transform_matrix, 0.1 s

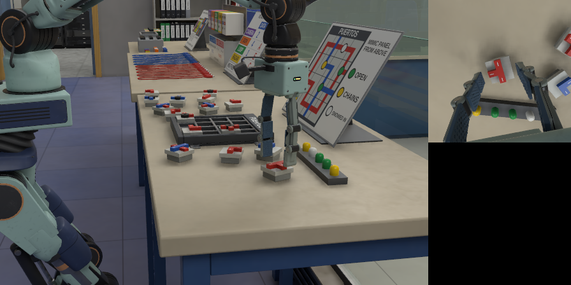R 429 -517 907, 0 1 -100, -14 99 1, 62. Base. Camera -114 -1401 1217, 40 88 -27, 91 -42 0
matrix: -0.991 -0.137 0.000 0.429 -0.137 0.991 0.011 -0.517 -0.002 0.011 -1.000 0.907; gripper: 0.062
base: 0.000 0.000 0.000

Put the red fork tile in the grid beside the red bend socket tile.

matrix: -0.989 -0.146 0.000 0.428 -0.146 0.989 0.011 -0.516 -0.002 0.011 -1.000 0.899
